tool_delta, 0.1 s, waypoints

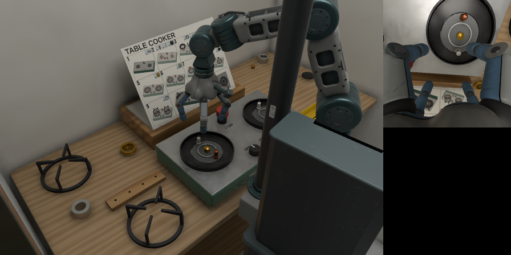R 23 653 843, -1 100 1, -100 -1 0, 102, tips 0 -59 158, 62 0 158, 0 62 158, -59 0 157. Base. Camera 832, -1 64 77, 100 2 0

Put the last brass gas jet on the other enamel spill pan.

R457509478502501504465t500520500i481500500m500482500r519500500 B500500500
